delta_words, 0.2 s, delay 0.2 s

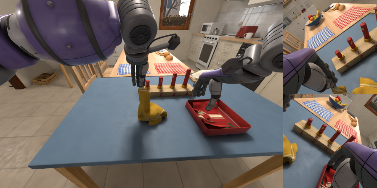R 214 213 271, 0 100 1, -5 -1 100, 60, tips 15 9 125, 21 84 126, 4 84 126, -12 85 122. L 0 187 341, 0 100 2, 5 2 -100, 0, tips 13 -45 124, 24 -49 125, 4 -48 126, -13 -47 122. Base. Camera 337, 0 57 82, 100 0 0

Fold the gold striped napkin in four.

R open 1t500500500i500500500m501499500r500500500 L left 24 down 16 away 17 tipaway 0t503483494i496511495m501506497r500499500 B500500500
